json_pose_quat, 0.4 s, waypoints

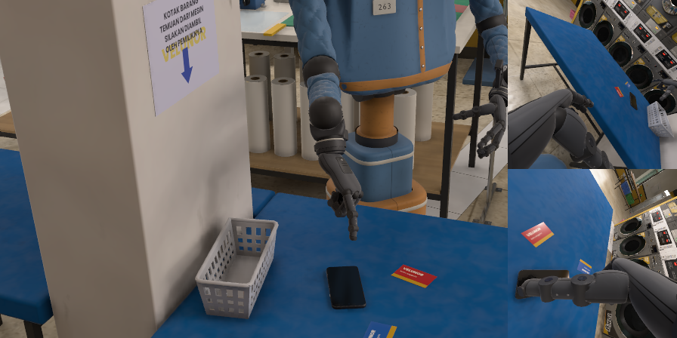R 609 -447 181, -1 -43 -90, 92 36 -18, 30, tips 103 -6 86, 25 42 64, 6 40 64, -20 131 109. L 312 103 157, -10 -94 -34, -90 -5 42, 96, tips 17 13 122, 29 -106 124, 6 -107 125, -18 -107 121. Camera 1845 -1043 960, -85 30 -43, 36 93 -6
{"right": {"position": [0.609, -0.447, 0.181], "rotation": [0.117, 0.534, 0.816, -0.190], "gripper": 0.030, "thumb": [0.103, -0.006, 0.086], "index": [0.025, 0.042, 0.064], "middle": [0.006, 0.040, 0.064], "ring": [-0.020, 0.131, 0.109]}, "left": {"position": [0.312, 0.103, 0.157], "rotation": [0.505, 0.672, -0.467, 0.275], "gripper": 0.096, "thumb": [0.017, 0.013, 0.122], "index": [0.029, -0.106, 0.124], "middle": [0.006, -0.107, 0.125], "ring": [-0.018, -0.107, 0.121]}}

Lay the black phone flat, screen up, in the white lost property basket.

{"right": {"position": [0.609, -0.447, 0.118], "rotation": [0.118, 0.533, 0.816, -0.189], "thumb": [0.103, -0.005, 0.086], "index": [0.024, 0.042, 0.064], "middle": [0.006, 0.040, 0.065]}, "left": {"position": [0.312, 0.103, 0.094]}}
